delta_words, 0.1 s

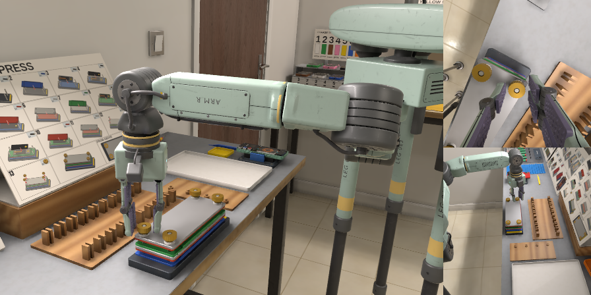R -131 372 694, 0 100 1, -100 0 -2, 35. Base. Camera 1306, 1 31 95, 100 -3 0

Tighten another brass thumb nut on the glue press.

R up 1 tipnear 1 cw 23 close 23 B500500500
